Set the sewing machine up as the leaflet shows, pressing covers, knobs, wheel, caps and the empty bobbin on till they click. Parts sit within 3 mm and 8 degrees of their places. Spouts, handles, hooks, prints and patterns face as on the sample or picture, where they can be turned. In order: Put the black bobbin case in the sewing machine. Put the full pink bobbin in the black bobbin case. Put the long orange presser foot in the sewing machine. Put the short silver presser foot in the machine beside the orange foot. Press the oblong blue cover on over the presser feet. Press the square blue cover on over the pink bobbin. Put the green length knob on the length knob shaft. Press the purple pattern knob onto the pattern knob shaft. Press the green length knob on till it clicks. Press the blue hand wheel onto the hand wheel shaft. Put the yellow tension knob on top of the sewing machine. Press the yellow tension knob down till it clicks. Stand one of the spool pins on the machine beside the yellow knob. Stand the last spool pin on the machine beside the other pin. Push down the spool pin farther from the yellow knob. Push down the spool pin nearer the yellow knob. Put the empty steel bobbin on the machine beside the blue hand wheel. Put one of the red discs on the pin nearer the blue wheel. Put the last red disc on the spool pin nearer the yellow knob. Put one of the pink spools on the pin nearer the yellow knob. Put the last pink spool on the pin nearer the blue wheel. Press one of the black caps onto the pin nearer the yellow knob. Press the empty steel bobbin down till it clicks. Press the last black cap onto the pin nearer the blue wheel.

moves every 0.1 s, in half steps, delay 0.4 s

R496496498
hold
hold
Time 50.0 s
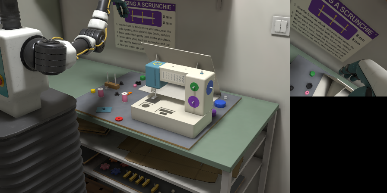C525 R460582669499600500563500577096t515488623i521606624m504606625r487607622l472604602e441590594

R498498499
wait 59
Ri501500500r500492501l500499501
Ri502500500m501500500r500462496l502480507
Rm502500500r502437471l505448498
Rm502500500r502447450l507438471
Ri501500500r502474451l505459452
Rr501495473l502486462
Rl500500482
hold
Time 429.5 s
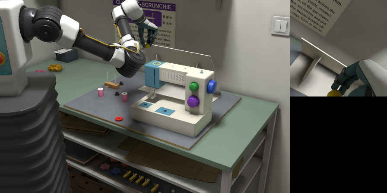C525 R501610643500600501572500570018t515530624i524563625m506563625r490543556l478541551e482602557

B518522447
B515518457
B511514468
B507509480
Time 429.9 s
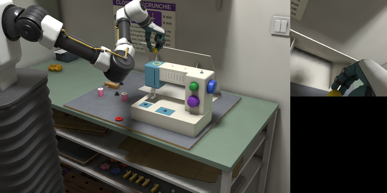C525 R509611625500600501585500553018t515530624i524563625m506563625r490543556l478541551e472602544

Rt502512497i499495499
hold
hold
hold
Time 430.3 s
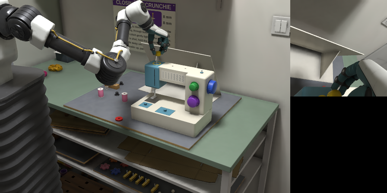C525 R512611614500600501590500543018t515530624i524563625m506563625r490543556l478541551e465602537

hold
hold
hold
hold
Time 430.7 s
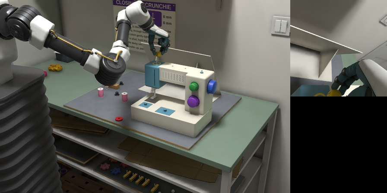C525 R513611613500600501591500542018t516530624i524563625m506563625r490543556l478541551e464602537

hold
hold
hold
Rt500511497m500494498
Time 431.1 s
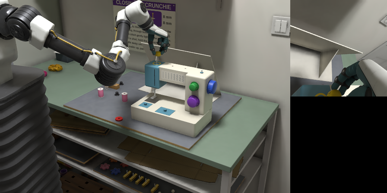C525 R512611614500600501591500542018t516530624i524563625m506563625r490543556l478541551e464602537

hold
hold
hold
hold
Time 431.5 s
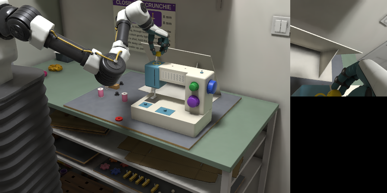C525 R512611613500600501591500542018t516530624i524563625m506563625r490543556l478541551e464602537

hold
R491498505
R486498507
R486498507498498499500
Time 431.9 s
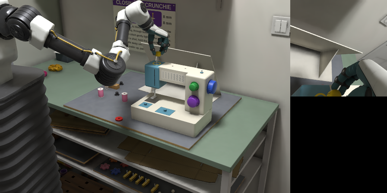C525 R512611613500600501591500542018t516530624i524563625m506563625r490543556l478541551e464602537

hold
hold
hold
hold
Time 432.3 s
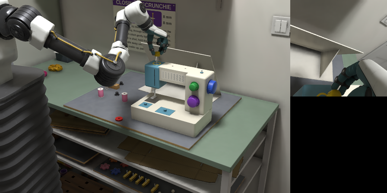C525 R511611614500600501591500542018t516530624i524563625m506563625r490543556l478541551e463603538

hold
hold
Rt499511497
R497504501
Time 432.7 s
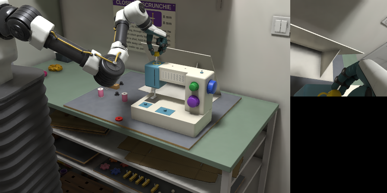C525 R511611614500600500590500543018t516530624i524563625m506563625r490543556l478541551e463604539

R497520501
R498532499
R498534499
R498526499
R497522501
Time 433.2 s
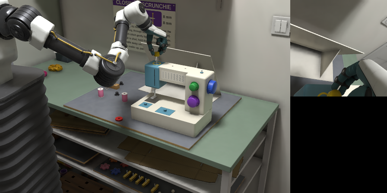C525 R511612614500600500590500543018t515530624i524563625m506563625r490543556l478541551e463604539

R497516501
hold
hold
hold
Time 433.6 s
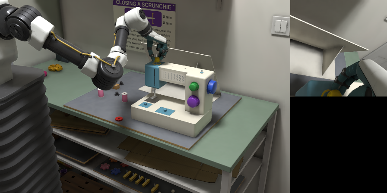C525 R511618614500600500590500543018t515530624i524563625m506563625r490543556l478541551e461606537

hold
Rt500509498i499496499m500495498
Rt500503499i500498499m500498499
Rt500499500i500501500m500501500
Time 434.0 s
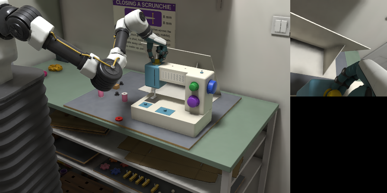C525 R511620614500600500590500543018t515530624i524563625m506563625r490543556l478541551e461607536

Rt500497500i500503500m500503500
Rt500496500i500505500m500505500
Rt500493500i500508500m500508500r500499502l501498502
Rt500495500i500506500r500498506l501498505
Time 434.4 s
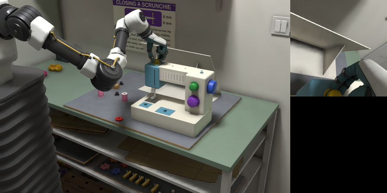C525 R511620614500600500590500543020t515528624i524563625m506563625r490543556l478541551e461607536

Rr500498504l501498505
Rr500497504
R498488499r500498504l500500502
R498480499l500500502
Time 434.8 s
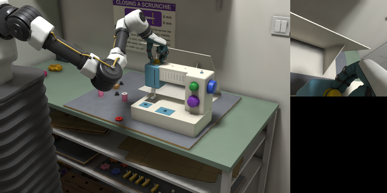C525 R511620614500600500590500543032t515523624i524570625m506570625r490542557l479540552e461607536

R499472497
R499472497r500501502l500500502
R499478497500502500500
hold
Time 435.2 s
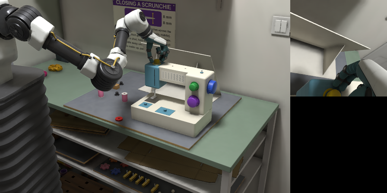C525 R511619614500600500590500543035t515522624i524572625m506572626r490539563l479539557e461607536

hold
hold
hold
hold
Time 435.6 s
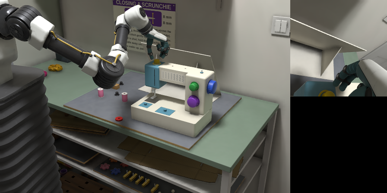C525 R511615614500600500591500542036t515521624i524572625m506572626r490540565l478539559e462605536

Rt512506500i501510501m501503501r500500501
Rt539524493i502532497m501521503r500499513l500500504
Rt551544479i502552487m500547500r497522546l498505526
Rt539559463i502556475m498569480r493572550l489538544
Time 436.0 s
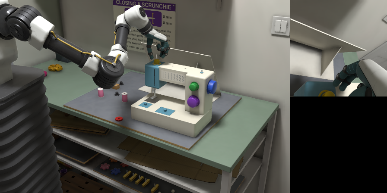C525 R511615614500600500591500542036t515521624i524572625m506572626r490540566l478539559e462605536

Rt504562455i500535479m498556475r493603516l485575527
Rt487542468i500516487r495582486l485573502
Rt489517487m499510491l488543486
Rt497500501i497494506m499497503r500507493l497512492
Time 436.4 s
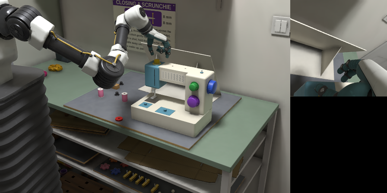C525 R511615614500600500591500542044t562551613i526614619m507607629r489546599l476539576e462605536

Rt499486510i491465523m499465519r501482512l499496503
Rt489473513i490433526m500415510r504431517l504464514
Rt477462508i495423515m502405474r507404484l512430497
Rt466456495i500443501m502434454r506424451l515432468
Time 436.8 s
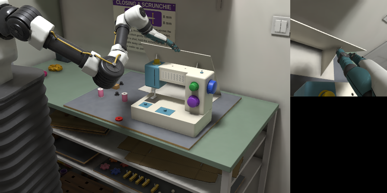C525 R511615614500600500591500542028t560601575i526639601m505651605r482642600l462617591e462605536

Rt476469494r504466455l506460459
Rt487483495i500492498l504490474
Rt495495498i500496499m500498493r500499493l503499493
Rt497497498i500497499m500500495r500501495l502500495
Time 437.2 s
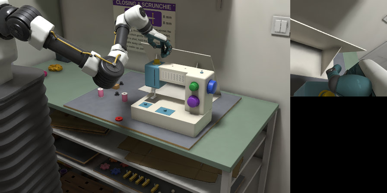C525 R511615614500600500591500542000t542570589i516566629m505555603r488555605l473562599e462605536

Ri500498500r500501496
R497500501i500499500
R497510501
R497518501
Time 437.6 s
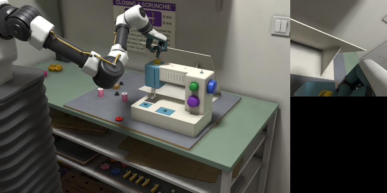C525 R511615614500600500591500542000t523546582i517550625m506543577r490540568l477538564e462605536

R497524501
R497528501
R496540500
R496544498
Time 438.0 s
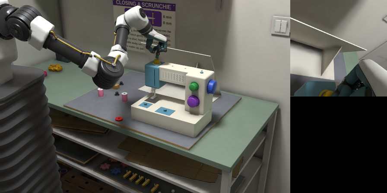C525 R511617614500600500591500542000t521544581i517548624m506544574r490540566l478539560e462605536

Ri499504501
R503500504500500500500
hold
Ri500503501
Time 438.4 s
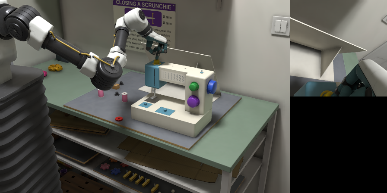C525 R512618614502600502591497542000t521544581i518545623m506544574r490540566l478539560e461606536

Ri499503501
R493500501497500501500i499504502
hold
hold
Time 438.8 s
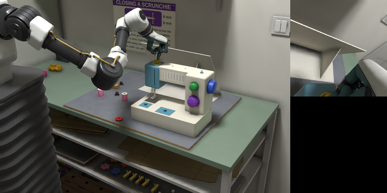C525 R513617614503600503591497542000t521544581i518545623m506544574r490540566l478539560e462605535

Ri500503501
Ri499504501
hold
hold
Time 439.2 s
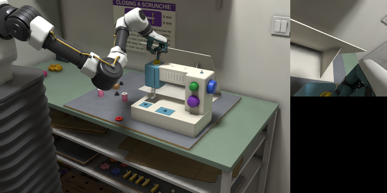C525 R512617614502600502591497542000t521544581i517547624m506544574r490540566l478539560e462606536

Ri499505502
Ri499506502
hold
Ri499504501
